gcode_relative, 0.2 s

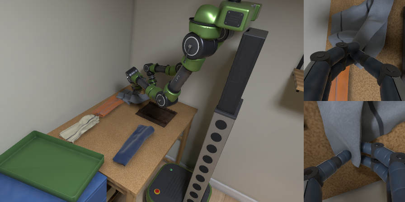R 561 -291 39, 11 0 -99, 96 -25 11, 10, tips 0 -13 143, 12 14 145, -12 14 145. L 570 -70 161, 44 -56 -70, -85 0 -53, 0, tips 0 2 144, 12 0 145, -12 -2 147. Base. Camera -156 1123 939, 37 -77 -52, -86 -50 13

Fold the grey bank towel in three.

T1 G91 G1 X1.9 Y0.1 Z4.1 A-0.1 B-0.6 C-0.4 S36.6
T1 M100 (thumb) 0.0 -3.4 0.5
T1 M100 (index) 0.0 2.6 0.1
T1 M100 (middle) 0.0 2.9 0.2
